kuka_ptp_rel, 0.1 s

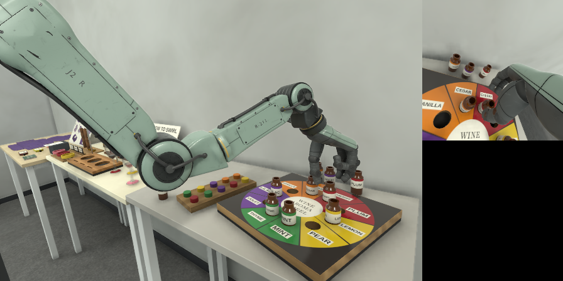R joints -12 27 84 -9 -75 14, 744 127 99, 0 0 -100, 100 -4 0, 55, tips 19 18 149, 31 93 150, 8 93 150, -13 50 76. Torso joints 692. Base. Camera 307 -401 384, 19 95 -24, 97 -22 -8

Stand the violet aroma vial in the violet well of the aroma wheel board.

PTP_REL {A1 -1.56, A2 2.57, A3 -4.02, A4 -1.85, A5 0.97, A6 3.15}
GRIP(58.4)
